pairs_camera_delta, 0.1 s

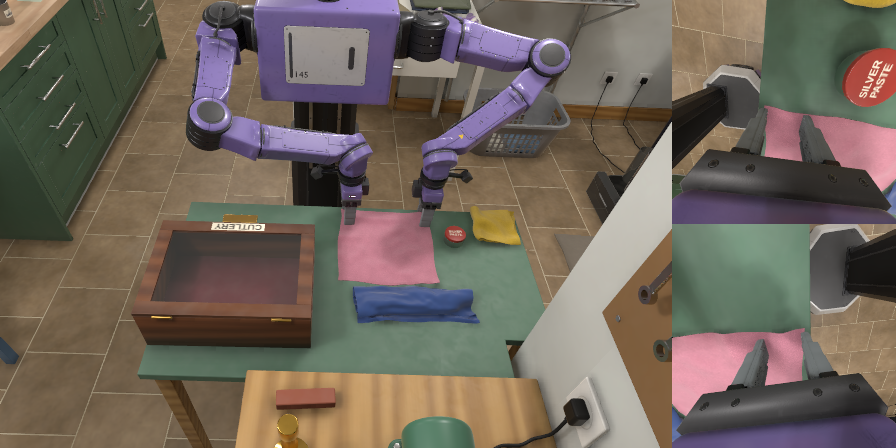R 34 -30 1276, -3 68 73, -6 -73 68, 47. L 240 -24 1281, -4 68 73, -3 73 -68, 46. Base. Camera 931, 4 -68 -73

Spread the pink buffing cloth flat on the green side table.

R: position x=+0 y=+2 z=+2 | L: position x=+0 y=+1 z=+1 | base forward=+0 left=+0 turn_left=+0.0
